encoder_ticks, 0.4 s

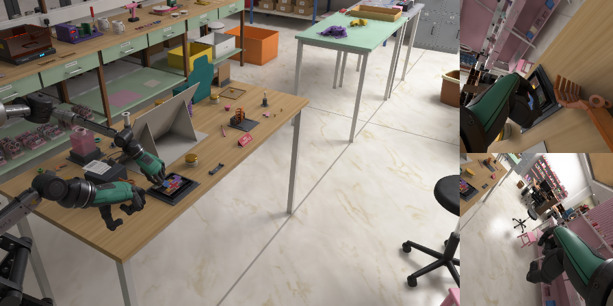R joints 100 85 -81 121 79 -52 11, 498 -283 340, 33 -4 -94, 84 47 27, 24, tips 16 20 106, 17 74 108, 6 43 74, -10 40 66, -22 39 60. L joints 64 55 -80 82 76 -34 -25, 582 269 30, 19 17 -97, -67 74 0, 0, tips 17 -39 106, 19 -51 108, 7 -44 69, -10 -41 61, -22 -40 55. Torso joints 312. Base. Camera 541 -1084 1004, 20 82 -53, 97 -24 0
3183,3013,1122,3429,2944,1457,2171,24,16,20,106,17,74,108,6,43,74,-10,40,66,-22,39,60,2772,2673,1139,2983,2913,1661,1758,0,17,-39,106,19,-51,108,7,-44,69,-10,-41,61,-22,-40,55,312,0,0,2048

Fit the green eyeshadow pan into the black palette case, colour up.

3183,3013,1122,3429,2944,1457,2171,24,16,19,106,17,74,108,6,43,74,-10,40,66,-22,39,60,2772,2674,1141,2982,2918,1660,1753,0,18,-41,105,19,-49,107,7,-44,69,-10,-41,61,-21,-40,56,312,0,0,2048
